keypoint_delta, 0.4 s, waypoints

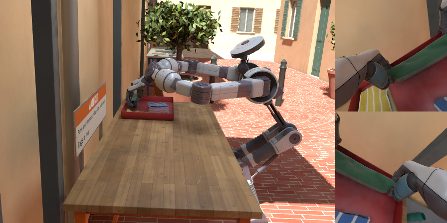R -209 556 2506, -4 100 0, -100 -4 6, 0, tips 22 50 152, 29 71 154, 6 69 153. L -211 555 2267, -4 100 -1, 100 4 0, 0, tips 22 -51 151, 30 -71 154, 6 -67 153. Base. Camera 1459, 1 26 97, 100 -4 0

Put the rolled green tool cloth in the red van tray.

R506511500504501500504501500t503522491i499486494m500494497 L506512500503499500503500500t502480491i499516494m501505498 B500500500
